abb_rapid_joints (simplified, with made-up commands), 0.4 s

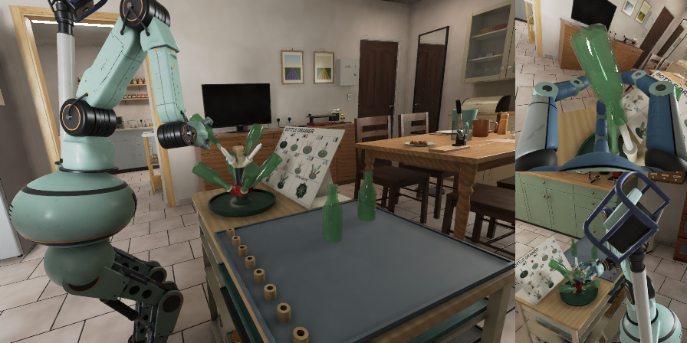R joints 58 32 136 -102 -95 104, 314 -111 275, 71 70 -7, 69 -71 -16, 49, tips 0 -28 145, 35 20 146, -24 15 145. Torso joints 232. Base. Camera -122 -1000 344, 59 77 -23, 78 -62 -6
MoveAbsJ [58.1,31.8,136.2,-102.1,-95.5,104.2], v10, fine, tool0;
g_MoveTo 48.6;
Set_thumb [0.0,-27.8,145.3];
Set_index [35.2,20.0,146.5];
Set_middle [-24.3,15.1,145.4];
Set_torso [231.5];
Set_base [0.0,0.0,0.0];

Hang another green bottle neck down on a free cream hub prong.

MoveAbsJ [58.1,32.5,135.2,-102.2,-95.3,105.1], v20, fine, tool0;
g_MoveTo 33.7;
Set_thumb [1.0,-20.4,143.4];
Set_index [14.4,7.6,138.9];
Set_middle [-13.9,16.4,142.7];
Set_base [-0.1,-0.2,0.0];
